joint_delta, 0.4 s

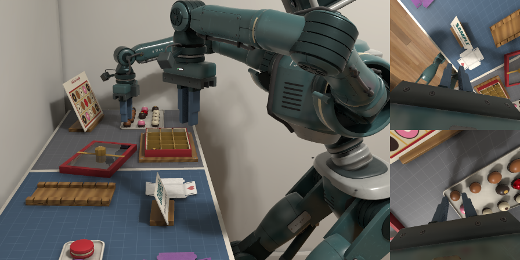R joints 110 64 -120 78 -79 81 -141, 490 -461 39, -1 -1 -100, -46 -89 1, 32. L joints 125 41 -103 105 -63 93 -85, 410 163 205, -1 1 -100, 54 -84 -1, 16. Torso joints 257. Base. Camera 612 1070 467, -22 -93 -30, -97 23 2

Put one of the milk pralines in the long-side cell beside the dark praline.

R487500499500498486501500 B500500500
